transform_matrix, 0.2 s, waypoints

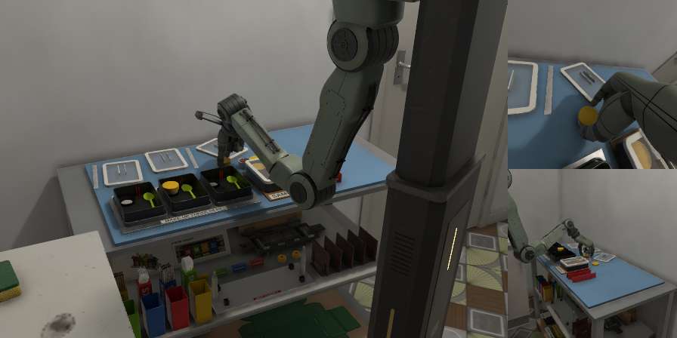R 616 -159 870, 19 9 -98, 40 -92 0, 33, tips 20 19 149, 20 91 150, 8 52 87, -13 48 77. Base. Camera -414 986 1599, 55 -70 -45, -78 -62 1
matrix: 0.896 0.399 0.195 0.616 0.389 -0.917 0.086 -0.159 0.213 -0.001 -0.977 0.870; gripper: 0.033; thumb: 0.020 0.019 0.149; index: 0.020 0.091 0.150; middle: 0.008 0.052 0.087; ring: -0.013 0.048 0.077
base: 0.000 0.000 0.000

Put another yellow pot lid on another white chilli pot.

matrix: 0.896 0.400 0.193 0.614 0.391 -0.917 0.083 -0.156 0.210 0.001 -0.978 0.879; gripper: 0.032; thumb: 0.020 0.022 0.149; index: 0.020 0.089 0.150; middle: 0.008 0.052 0.089; ring: -0.013 0.048 0.079
base: 0.000 0.000 -0.001
